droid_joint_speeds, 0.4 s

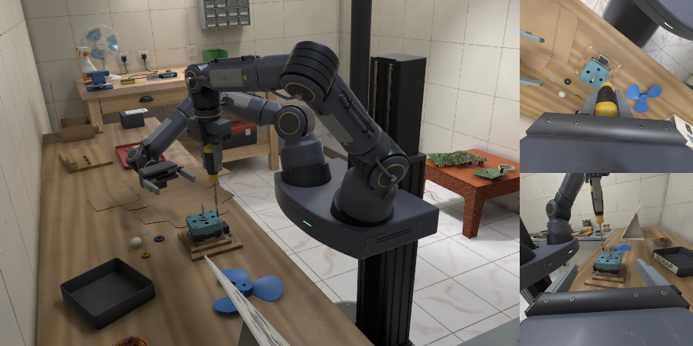R joints 46 63 35 73 21 93 56, 468 -208 131, -26 96 -7, 97 26 0, 110. L joints -7 42 51 89 -43 84 -85, 404 -29 237, 0 0 -100, -45 89 0, 29. Torso joints 500. Base. Camera 727 977 640, -38 -84 -38, -90 43 -5

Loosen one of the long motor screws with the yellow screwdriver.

[0.00, -0.01, 0.00, 0.00, 0.00, 0.00, 0.00, 0.00, 0.22, 0.19, 0.44, 0.03, -0.26, 0.20, -2.04, 1.00, -0.003, 0.000, 0.000, 0.000]
